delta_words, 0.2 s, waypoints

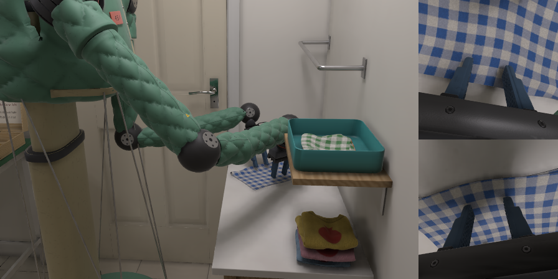R 255 669 1438, -11 98 19, -87 0 -50, 42. L 196 668 1539, 20 91 -35, -86 0 -50, 42. Base. Camera 1477, -1 34 94, 100 2 0

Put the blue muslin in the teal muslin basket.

R right 2 down 8 tipaway 0 L right 2 down 6 tipaway 0 B500500500
